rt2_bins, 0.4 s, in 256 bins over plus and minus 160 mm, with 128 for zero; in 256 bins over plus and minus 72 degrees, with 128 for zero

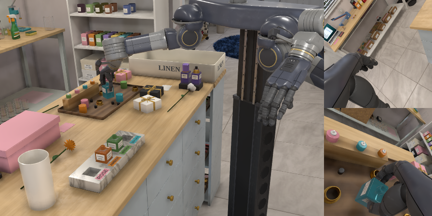R 185 -716 72, 0 -2 -100, -2 -100 2, 41, tips 15 18 124, 24 74 125, 6 74 125, -10 40 63, -21 39 56. L 356 398 350, 0 0 -100, -100 0 0, 96, tips 15 12 123, 21 -106 124, 4 -106 125, -13 -107 122, -28 -104 102. Base. Camera 1103 858 737, -58 -71 -40, -77 64 -3

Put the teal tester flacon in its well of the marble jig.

0 171 173 174 128 128 133 187 128 128 128 128 128 128 128 128 128 128 128 126 129 129 126 128 128 128 128 128 128 0 128 128 128 128 128 128 128 128 128 128 128 128 128 128 128 128 128 128
